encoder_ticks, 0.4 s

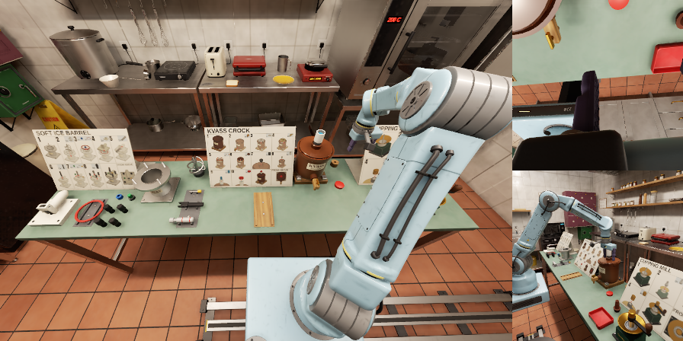R joints 30 28 11 93 -25 70 -44, 541 -200 262, 0 0 -100, 13 -99 0, 69. Torso joints 537. Base. Head 0 49. Camera 18 185 722, 66 0 -75, 0 -100 0
2394,2371,2177,3108,1758,2840,1550,69,537,0,0,2048,2049,2604

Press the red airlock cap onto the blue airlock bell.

2439,2445,2212,3198,1752,2651,1448,69,537,0,0,2048,2049,2604
